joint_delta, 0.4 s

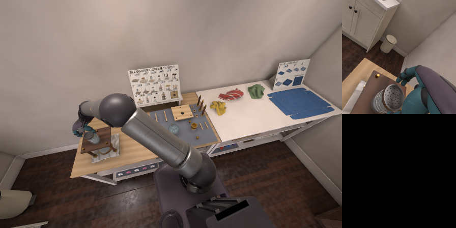R joints -47 55 -6 66 -133 -37 111, 491 519 273, -1 1 -100, 17 99 0, 64, tips 15 7 124, 23 86 126, 7 87 125, -10 41 66, -22 39 59. Torso joints 822. Base. Camera 13 133 919, 57 -19 -80, -32 -95 0

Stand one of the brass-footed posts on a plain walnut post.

R551412514621515522457473t500513500i500488500m500487500r500500500l500500500 B500500500
